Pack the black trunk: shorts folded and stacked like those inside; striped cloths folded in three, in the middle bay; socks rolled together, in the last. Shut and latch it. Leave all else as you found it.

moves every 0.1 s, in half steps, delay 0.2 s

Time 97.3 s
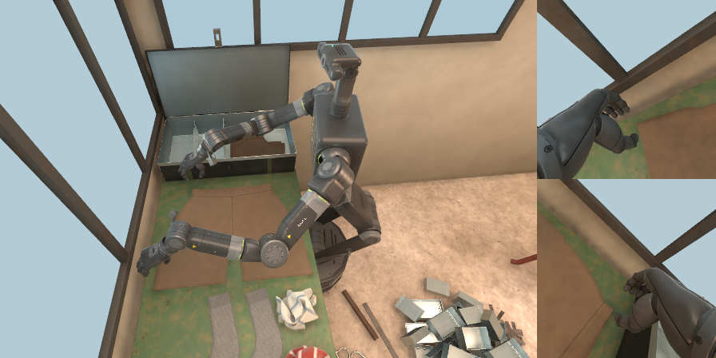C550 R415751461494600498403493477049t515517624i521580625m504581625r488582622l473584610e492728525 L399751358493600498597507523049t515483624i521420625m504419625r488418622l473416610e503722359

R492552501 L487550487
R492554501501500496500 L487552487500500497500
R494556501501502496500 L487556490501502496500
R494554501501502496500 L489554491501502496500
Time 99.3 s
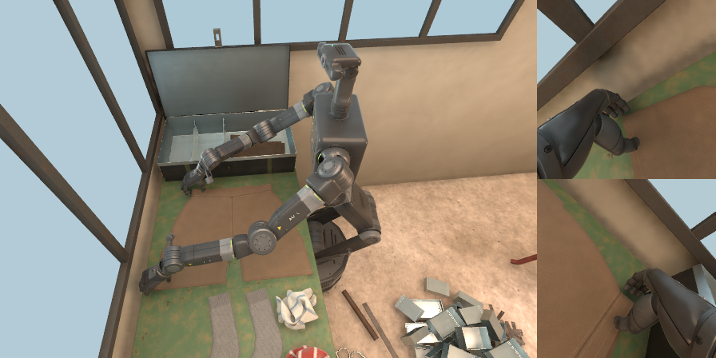C550 R411780462500600500402500479053t515513624i521581625m504581625r488582622l473584610e495733519 L393780352500600500598500521054t515488624i521419625m504419625r488418622l473416610e494722371

R502510501 L500508503
R502504501
hold
Rt501499500
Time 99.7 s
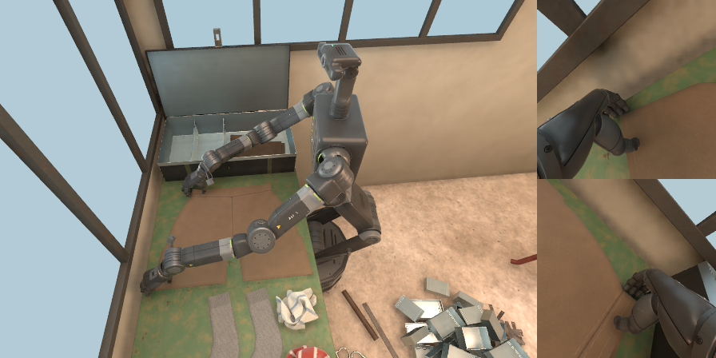C550 R411783462500600500402500479054t514513624i521581625m504581625r488582622l473584610e495733518 L393783352500600500598500520055t514489624i521419625m504419625r488418622l473416610e493722372

Lt501499500
hold
Rt501506500i500494500m500494500r500494500l500496500 L504502501t501494500i500506500m500506500r500506500l500504500
R503502502498500499500t501512500i500489500m500489500r500489500l500490500e496496502 L504502501500500497500t501488500i500511500m500511500r500511500l500510500
R504504501500500497500i500488500m500488500r500488500l500490500e492490504 Lt501488500i500512500m500512500r500512500l500510500
R503504502501502496500t501511500i500495500m500495500r500495500l500491500e490488503 L503504502500500497500t500489500i500505500m500505500r500505500l500509500
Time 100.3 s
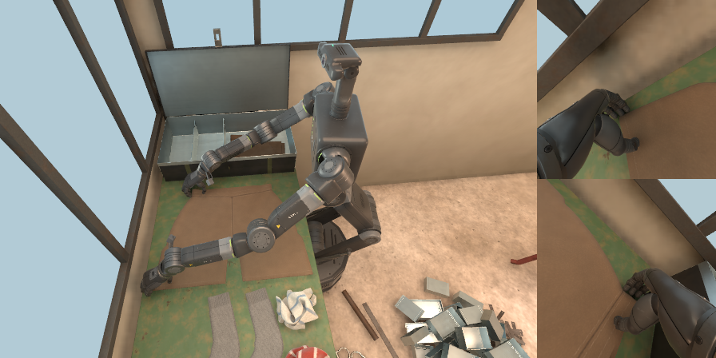C550 R411783462500600500402500479049t515514624i521578625m504578625r488579622l473581610e495733518 L393783352500600500598500521050t515487624i521422625m504422625r488421622l473419610e492722373

Rt500503500i500496500m500496500r500496500l500496500e493492502 L505504504500500497500t500498500r500505500l500504500
R503504505501500498500t500504500l500497500 L506504502t501486497i500507498m500504498r500506500l500507500
R506504505t500505500 L508504503501500498500t503471491i500516496m500509497r500506500
R511504506 L510504503t504463486i499520494m500511497r500504500l500505499
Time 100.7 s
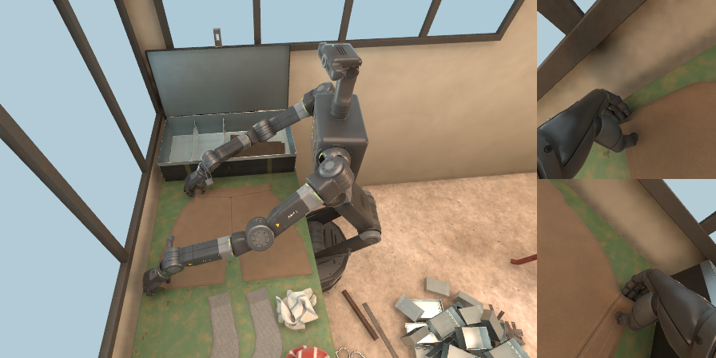C550 R412783462503600500402503479033t515521625i521569625m504569626r488569622l472571610e494731519 L394783353503600501598497521035t515480624i521430625m504430625r488431622l472429610e491721373

R513504506t501513497i500493498m500496498r500494500l500494500 L513502503t502474490m500509498r500504500l500504499
R515504507t502524493i500486497m500492498r500493500l500493500 L516500502t500490497i500508498m500506499r500505500l500505500
R512504507m500493498r500494500 L516500502t499498501i500506500m500503501r500505500l500505500
Rt501509498i500495499r500496500l500496499 Lt499503502i500504500r500505500l500505500
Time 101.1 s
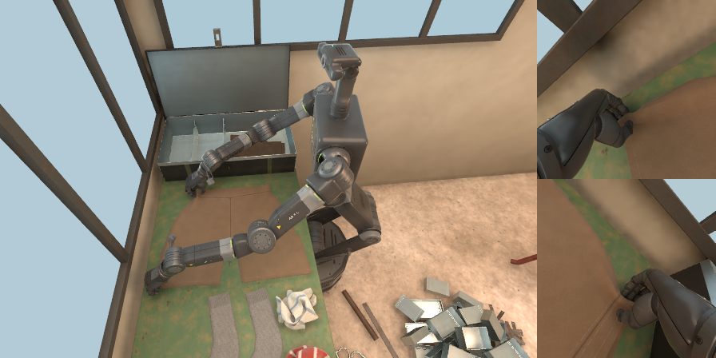C550 R413783462503600501402503479021t515529623i521564624m504565624r488565622l472567610e494732520 L395783353503600501598497521001t517457619i520441623m504440623r488438622l472436609e493723372

Rt500500501m500498501r500496500l500496500 Lt499504502i500504500r500505500l500504500
R503500502t500497501i499499500r500496500l500496500 Lt499504502i500503500m500502500r500504500l500504500
Rt499496502 Lt499505502i500501500
Rt499495502i500499501r500498500l500498500 Lt499505502m500501501r500502500
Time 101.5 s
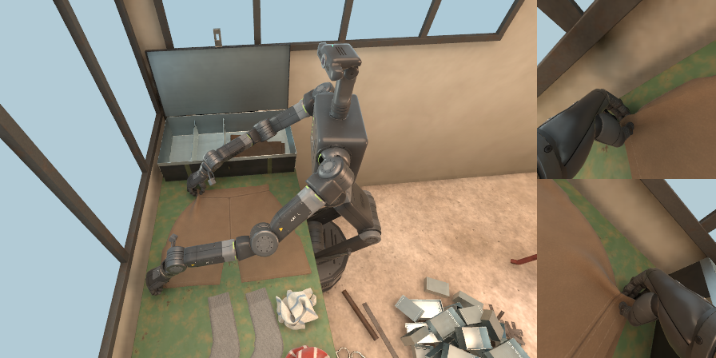C550 R414783462503600501402503479006t516539621i521559624m504561624r488559622l472561609e495733522 L396783353503600501598497521003t517460621i521443624m504442624r488444622l472442609e495725370

Rt499495502r500498500l500498500 Lt499505502l501501500
Rr500498500 Li500500501
Rm500499500r500498500l500498500 Lr500501500l500501500
Lr500501500l500501500
Rt499496501 Lm500501500r500502500l500502500
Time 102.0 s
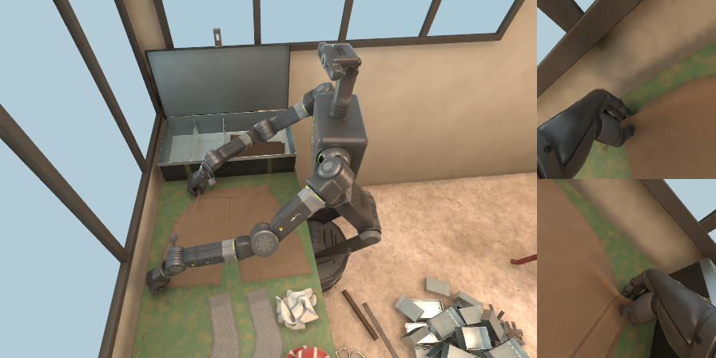C550 R414783462503600501402503479009t516536623i521559625m504559625r488555622l472557609e495733522 L396783353503600501598497521007t516465623i521443625m504443625r488447622l473445609e495725370

Rm500499500r500499500
hold
Rl501499500
Rt500498501i500499500m500499500 Lt500501501i500501500
Rt501509498i500493498m500496499 Lt501490497i500507498m500504499
Rt502522491i499487495m500493497 Lt502478491i499514495m500507497
Rt504533483i499481491m500489495r500499500l500499500 Lt504466483i499520491m501511496r500501500l500501500
Ri499481492 Lm501510496
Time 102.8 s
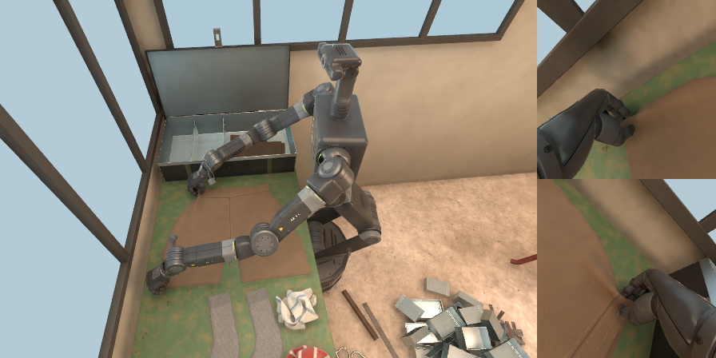C550 R414783462503600501402503479005t516537623i521557625m504557625r488553622l473555609e495733522 L396783353503600501598497521003t516463623i521445625m504445625r488449622l473447609e495725370

Rr500499500l500499500 Li500520491m501510496r500502500l500502500
R503502502t502530484m501490496r500498500l500499500 L506504499t505469483i501522490m501511495r500502500l500502500
Rt502531484i491484493r500498500l500498500 Lr500502500l500502500
Rm502489496r500498500l500498500 L507504501t504468483i499523490m500511495
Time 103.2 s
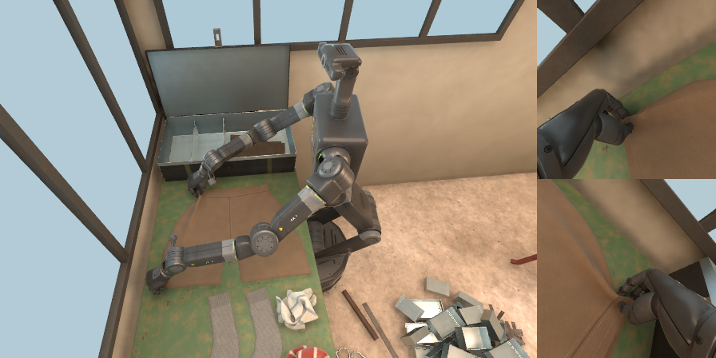C550 R414783462503600501402503479000t518540622i529554624m503555624r488552622l473554609e495733522 L396783353503600501598497521000t516459622i520444625m504447625r488450622l472449609e495725370

Rt502532483i491482492r500498500l500498500 Lr500501500l500501500
R503502505i493480491m501488495l500498500 L506504502r500501500l500501500
Rr500498500 Lt504467482i499524489m501511494
Rt503532483i494479491
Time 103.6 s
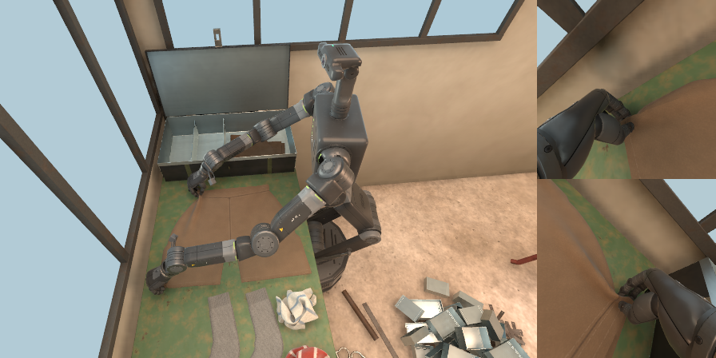C550 R415783462503600501402503479000t518540622i527555625m505555625r488550622l472552610e495733522 L396782353502600501598497521000t516459623i520444626m504447625r488452622l472450609e496725370

R502502504i498477490l500499500
Ri500476489m502488494
Rt504533482m502487494
Rt504533482r500499500
Rl500499500
R505498504i499475489 L507498501498500499500
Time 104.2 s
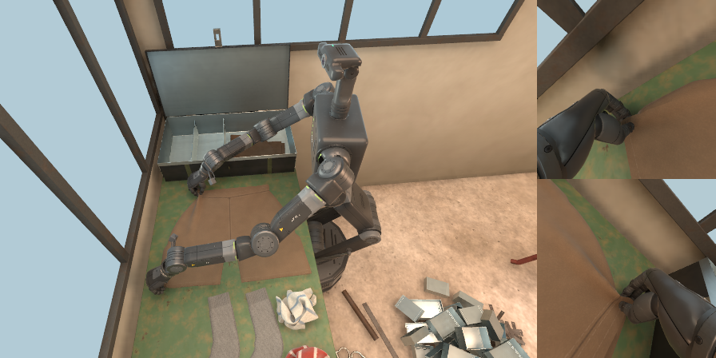C550 R415783462503600501402503479000t516541623i521557626m502554625r488548622l472550610e495733522 L396782353503600501598497521000t516460623i520445626m505447625r488453622l472451609e496725370

R506490505 L509490502
R509480505499500502500 L512478502499500502500
R512470504499500504500 L514468501499500504500
R516466502498500506500t505534481 L519462502498500506500m500512495
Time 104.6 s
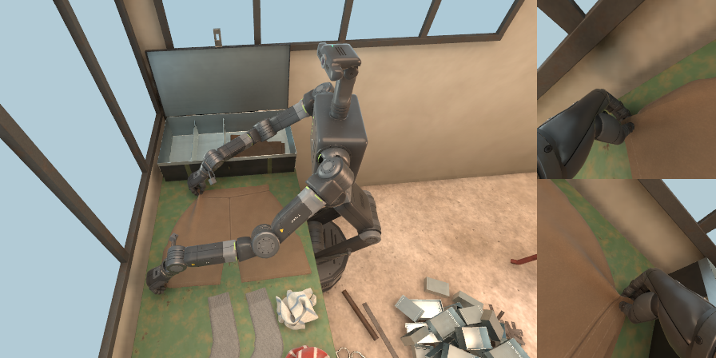C550 R415782462503600501402503479000t516541623i520557626m501554625r488547622l472549610e495733522 L397782353503600501598497521000t516460623i520445626m505447625r488453622l472451609e496725369

R518468504498500506500 L519458502498500506500
R516472505499500504500 L518460504499500504500i499524489m500512494
R515472504501500506500m504487494 L518462504501500506500i499525489e523496475
R515474504499500507500 L518464504499500507500t504466481m502511494e524496473
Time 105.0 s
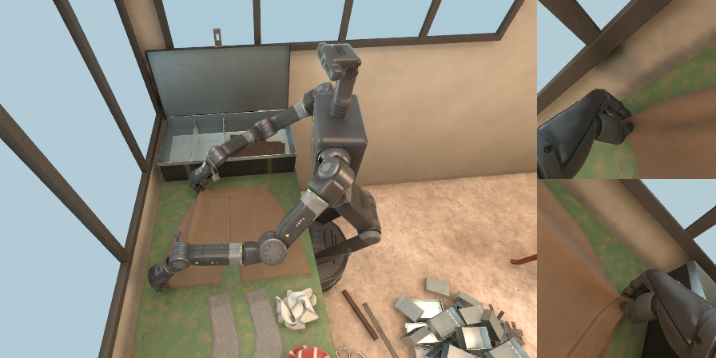C550 R418776463499600499402499479000t516541623i520557626m501554626r488547622l472549610e496734526 L400774353499600499598501521000t516460623i520445626m504449626r488453622l472451609e502727364

R518474504498500506500 L520464503498500506500t504465481
R519478505498500506500i499474488 L523464506499500504500i499525488
R518478504498500506500 L523464503501500506500m501510495
R516482502499500504500 L520470503501500506500
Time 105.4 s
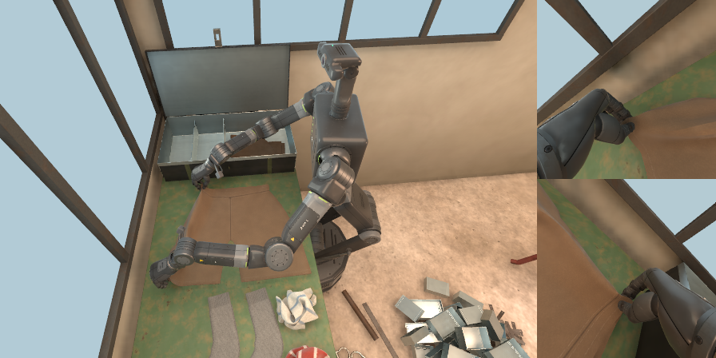C550 R421771463495600499402495479000t519541623i520557627m506554626r488547622l472549610e497735529 L403768354495600498598505521000t517460623i520445626m505450625r488453622l472451609e507727358

R512486502 L516478502499500504500
R508492503 L509486505
R503496502499500502500
hold
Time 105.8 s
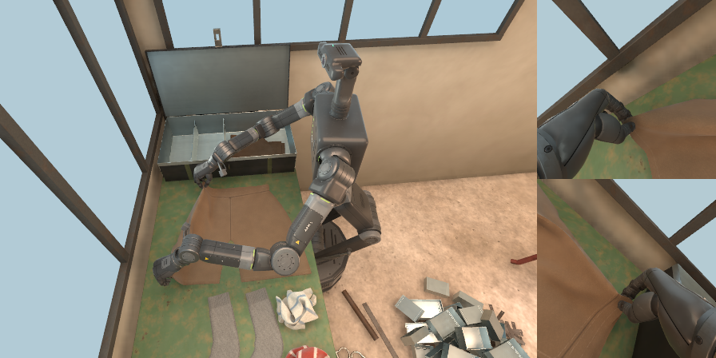C550 R423768463492600498403492479000t519541623i521557627m507554626r488547622l472549610e498736532 L407763354491600498597509521000t519460623i521445626m507450625r488453622l472451609e512727354

hold
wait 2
R508492503 L513486503
R515486504 L523472503499500502500
R523480506500500503500 L537456504
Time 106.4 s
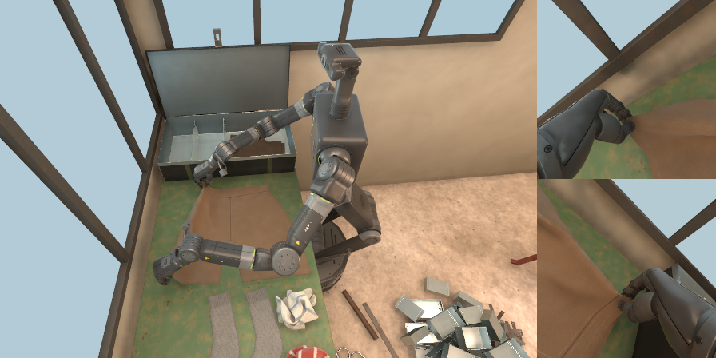C550 R423768463491600498403491479000t519541623i521557627m507554626r488547622l472549610e498736532 L407762354491600498597509521000t519460623i521445626m507450625r488453622l472451609e512727354

R531478506499500504500 L548448507500500503500
R533476506499500504500 L552442508499500504500
R532476508 L555446508
R531478506500500503500e503500515 L555450508500502503500
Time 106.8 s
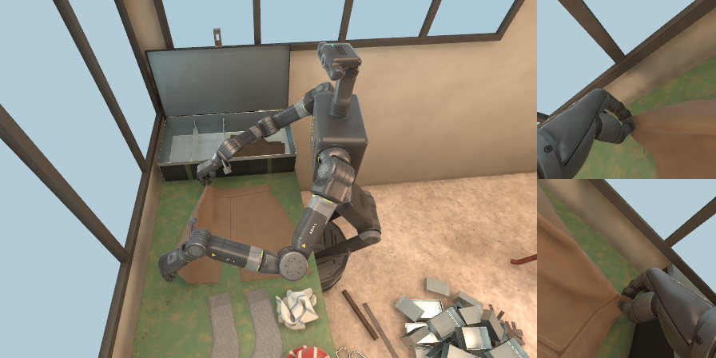C550 R428764464489599498403489479000t519541623i521557627m507554626r488547622l472549610e500737534 L414753355489599498597511521000t519460623i521445626m507450625r488453622l472451609e518726349

R531480506499500504500e505502517 L558454508500502503500
R532482505e506504515 L559458509500500503500
R532484505498500503500 L562462509500500503500
R532486505499500504500 L562466509500500503500
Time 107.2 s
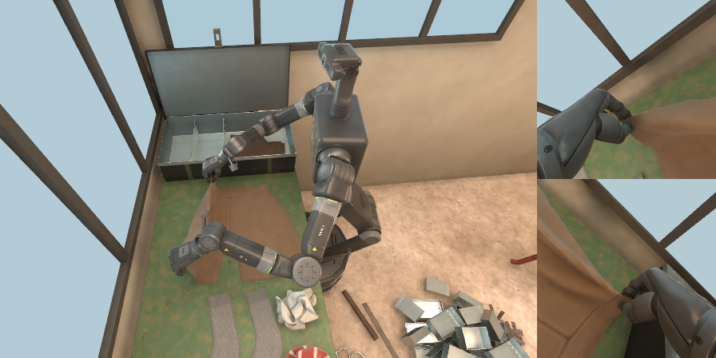C550 R434760465487599497403486479000t519541623i521557627m507554627r488547622l472549610e501738538 L425744356486599497597514520000t519460623i521445626m507450625r488453622l472451609e527722342

R533486506 L563466507500500503500
R533486506500500503500 L565468508499500502500
R533486506499500504500 L567470510499500502500
R533488506 L568472511499500504500
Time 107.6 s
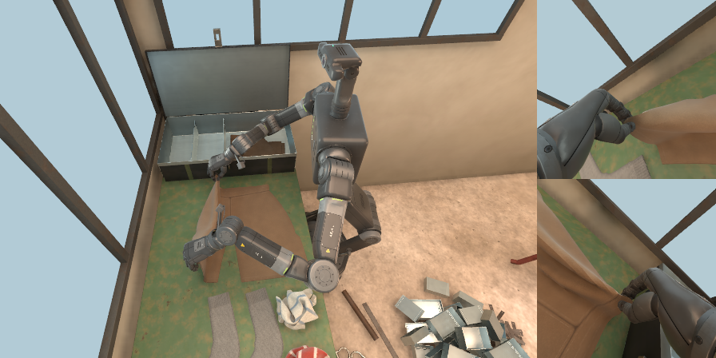C550 R440758466484599497403484480000t519541623i521557627m507554627r488547622l472549610e503739540 L438737358484599497597517520000t519460623i521445626m507450625r488453622l472451609e538716335

R533490506499500502500 L571474510
R531490506499500504500 L574478510500500503500
R532492505 L572480509499500502500
R527494504 L561486507499500502500
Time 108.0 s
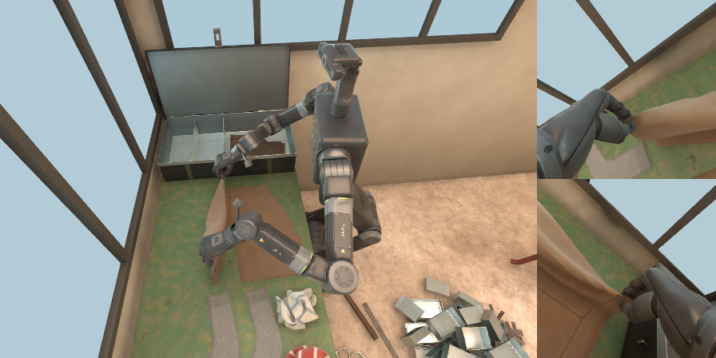C550 R447755467482598496404481480000t519541623i521557627m507554627r488547622l472549610e505741543 L451732360481598496596519520000t519460623i521445626m507450625r488453622l472451609e550711332

R519496505499500502500 L545490505
R509498505 L523496503
hold
hold
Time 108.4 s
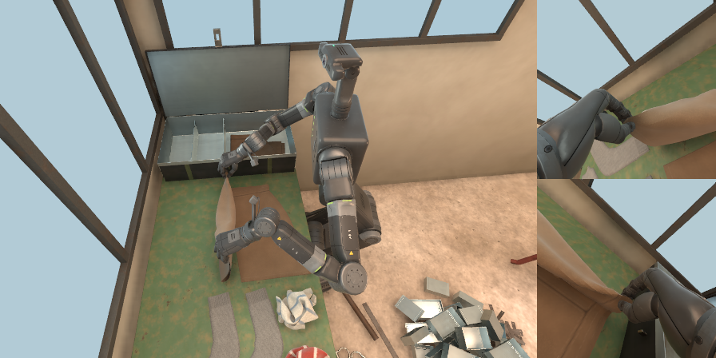C550 R451754467480598496404479480000t519541623i521557627m507554627r488547622l472549610e508743544 L463730361479598496596521520000t519460623i521445627m507450625r488453622l472451609e559721336

hold
hold
hold
hold
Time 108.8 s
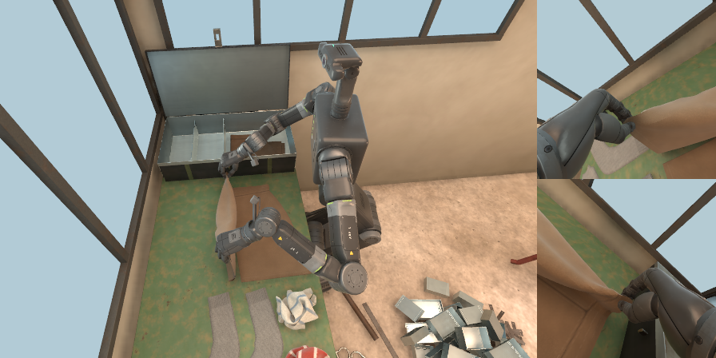C550 R451755467480598496404479480000t519541623i521557627m507554627r488547622l472549610e508743544 L463730361480598496596521520000t519460623i521445627m507450625r488453622l472451609e560721336

R499498502 L499498502
L498498503
hold
hold
hold
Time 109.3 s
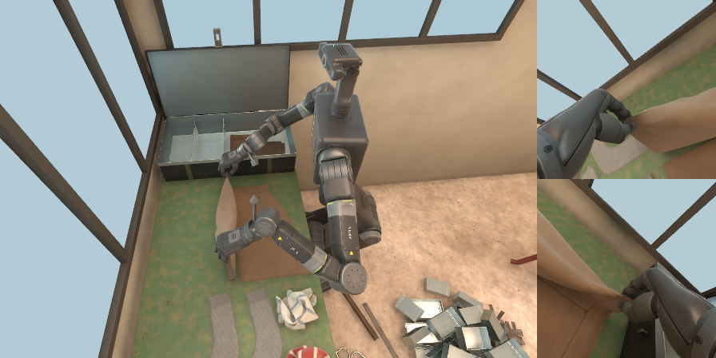C550 R451754467480598496404479480000t519541623i521557627m507554627r488547622l472549610e508743544 L463730361480598496596520520000t519460623i521445627m507450625r488453622l472451609e559721336

hold
R498500503
L499498502
R498498503 L496498502 B499500501
R498498503 L493498502 B498499501
R495498503500502500500 L493496502499500502500 B497499502
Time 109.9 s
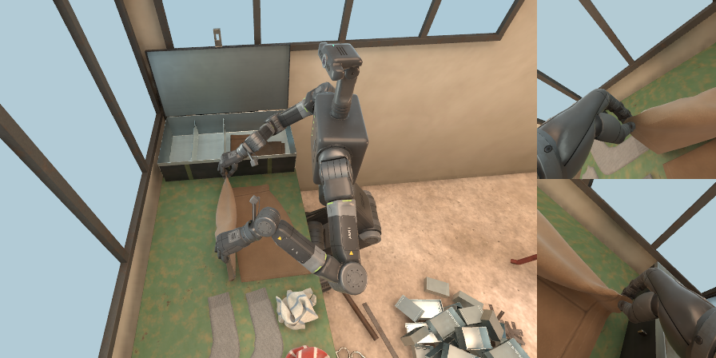C550 R451755467480598496404479480000t519541623i521557627m507554627r488547622l472549610e508743544 L462730361480598496596520520000t519460623i521445627m507450625r488453622l472451609e559721336

R495498503 L492496504 B497498502
R495498503 L489496504 B497498503
R493498502 L488498503500502500500 B496498503
R489498504500502500500 L485498503 B495498503
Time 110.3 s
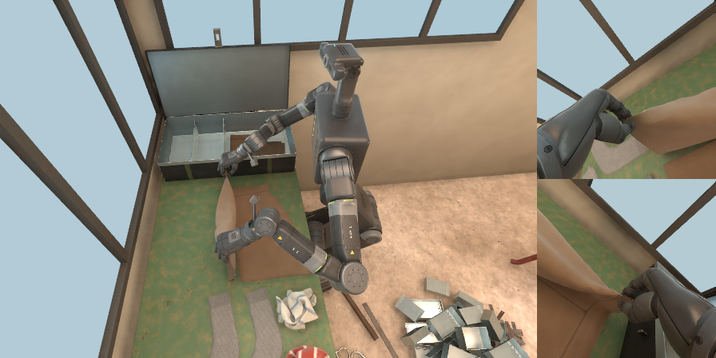C550 R451755467480598496404479480000t519541623i521557627m507554627r488547622l472549610e508742544 L462730361479598496596521520000t519460623i521445627m507450625r488453622l472451609e560720336

R489498504 L485498503500502500500 B495498504
R489498504 L483496505 B494497504
R489498504500502500500e492492501 L482498503500502500500 B494497505
R486498504 L479498504500502500500 B493497505
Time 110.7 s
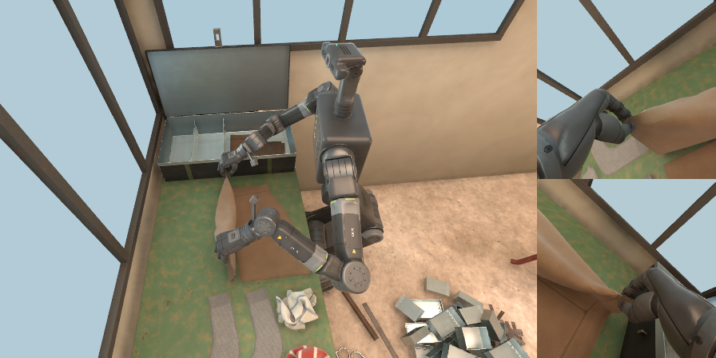C550 R451755467480598496404479480000t519541623i521557627m507554627r488547622l472549610e509742544 L462730361480598496596521520000t519460623i521445627m507450625r488453622l472451609e561718335

R485498506499502502500 L479496504 B493497505
R483500505499502502500 L475498503500502500500 B492497505
R486498504500502500500 L476496504 B492496506
R485498503500502500500 L475496503500504500500 B492496506
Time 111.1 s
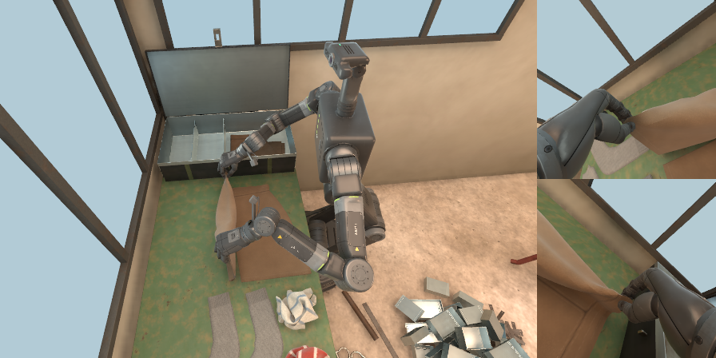C550 R451755467480598495404479480000t519541623i521557627m507554627r488547622l472549610e509741545 L462730361480598496596521520000t519460623i521445627m507450625r488453622l472451609e562714335

R483498505500504500500 L473496504 B492496506
R482498506 L472498506 B491496506
R481496505 L471498505500502503500e479466494 B491496507
R481496505500502500500 L472498503500504503500e481470495 B490496507
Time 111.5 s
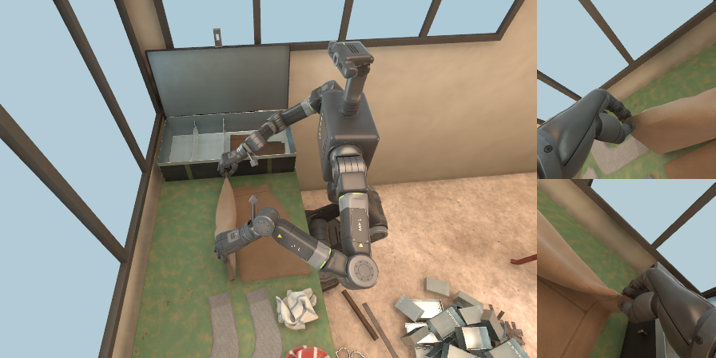C550 R451755467480598496404479480000t519541623i521557627m507554627r488547622l472549610e510740544 L462730361480598496596520520000t519460623i521445627m507450625r488453622l472451609e564708334

R482496503499504502500 L472496503e474484500 B490495507
R482500503 L472496503500502500500e475506503 B490495507
R481498508500504500500 L469494506500502500500e468522508 B490495507
R480498509 L467498507500504500500e464534513 B490496507
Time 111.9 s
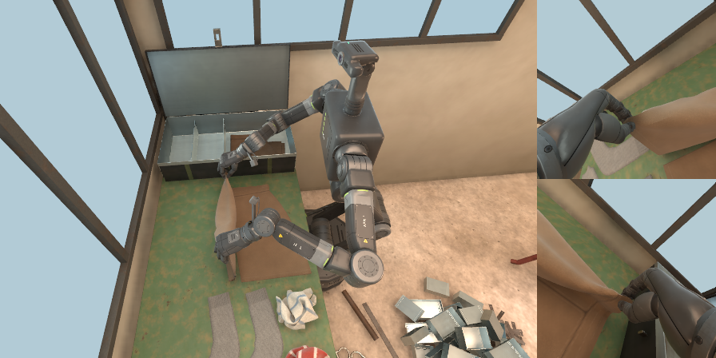C550 R451755467480598496404479480000t519541623i521557627m507554627r488547622l472549610e512739544 L462730361479598496596521520000t519460623i521445627m507450625r488453622l472451609e566702335

R481498505500504500500 L466498504 B490495507
R481498505 L469498504499504502500 B490495508
R481498505499502502500 L471496505 B490495508
R481496505499502502500 L471496505499504502500 B490496507
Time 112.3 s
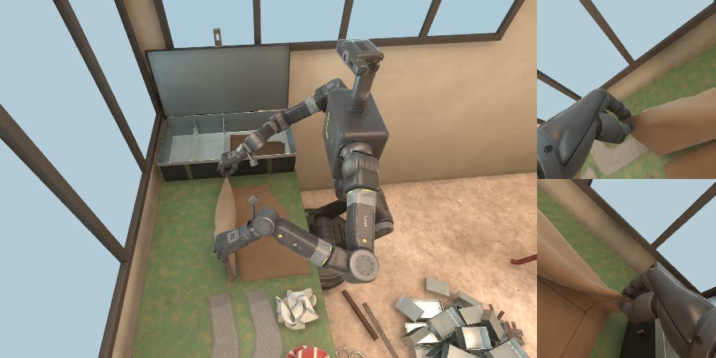C550 R451755467480598496404480480000t519541623i521557627m507554627r488547622l472549610e513738544 L462730361480598496596521520000t519460623i521445627m507450625r488453622l472451609e566708339

R481498505500504500500 L471496505 B490496507
R481498505 L471496505500502500500 B490495507
R481498505500504500500 L471496505500502500500 B490495507
R482496506 L471496505 B491496507
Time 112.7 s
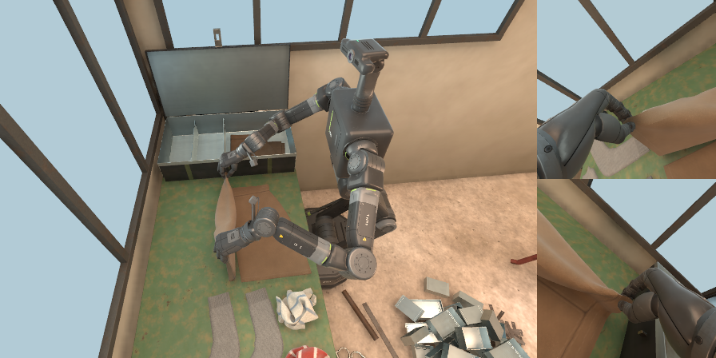C550 R450755467480598496404479480000t519541623i521557627m507554627r488547622l472549610e515737543 L462730361479598496596521520000t519460623i521445627m507450625r488453622l472451609e566713343

R485496506 L473496504499504502500 B491496507
R485498503500502500500 L473496504 B491496507
R483498505 L476496504 B491496506
R485496506499504502500 L476496504500502500500 B491496506
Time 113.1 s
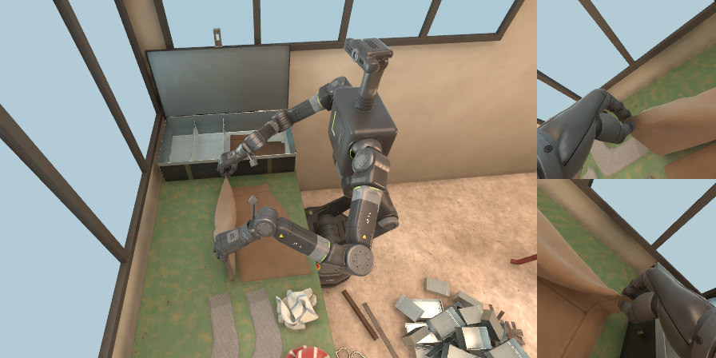C550 R450755467480598496404479480000t519541623i521557627m507554627r488547622l472549610e516736543 L462730361479598496596521520000t519460623i521445627m507450625r488453622l472451609e566716348

R485498506 L476496504 B492496506
R486498504 L476496504500502500500 B492496506
R486498504500502500500 L479496504500502500500 B493497505
R488498506 L479498504 B493497505
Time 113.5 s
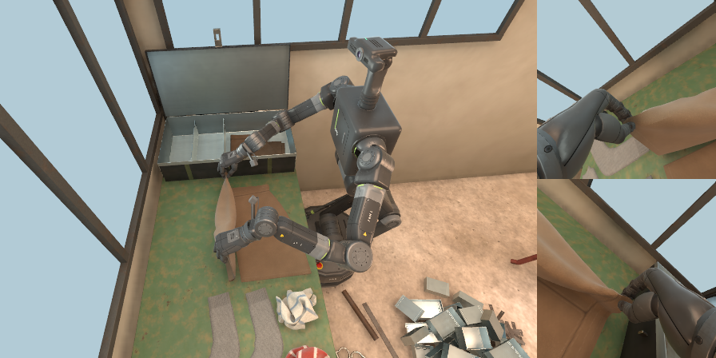C550 R450755467480598495404479480000t519541623i521557627m507554627r488547622l472549610e518736543 L462730361480598496596521520000t519460623i521445627m507450625r488453622l472451609e566717352

R489496504 L482496503499502502500 B494497504
R490496503500502500500 L485498503 B494497504
R491496505 L486494504499502502500 B495498504
R492496504 L488496503 B495498504
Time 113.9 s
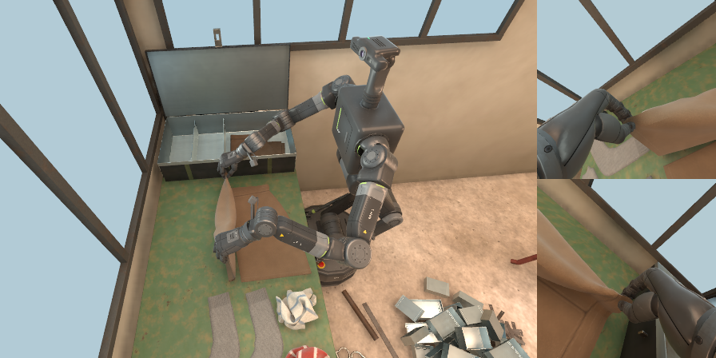C550 R450755467480598496404479480000t519541623i521557627m507554627r488547622l472549610e519735542 L461730361480598496596521520000t519460623i521445627m507450625r488453622l472451609e566718355

R492498504500502503500 L488496503500502500500 B495498503
R493498502 L490496503 B496498503
R496498505500502500500 L493496502 B497498502
L495498503 B498499502
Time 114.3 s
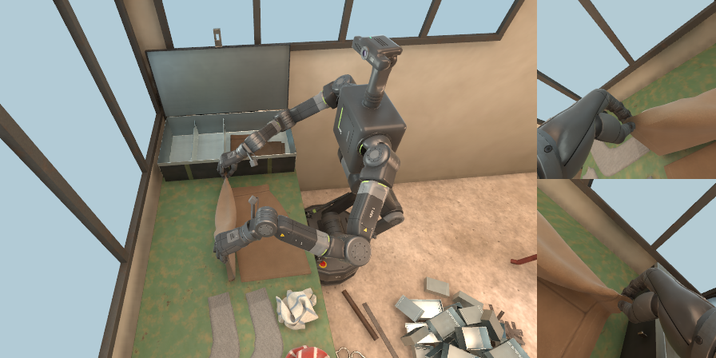C550 R450755467479598496404479480000t519541623i521557627m507554627r488547622l472549610e520734542 L462730361480598496596521520000t519460623i521445627m507450625r488453622l472451609e567718357

R498498503 L495498503 B498499501
L498496503
hold
hold
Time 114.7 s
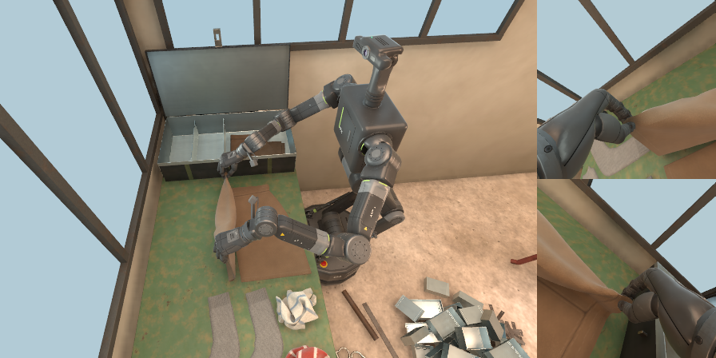C550 R450755467480598496404479480000t519541623i521557627m507554627r488547622l472549610e520734542 L462730361480598495596521520000t519460623i521445627m507450625r488453622l472451609e567718358

L502496501500502500500
R500498503
hold
hold
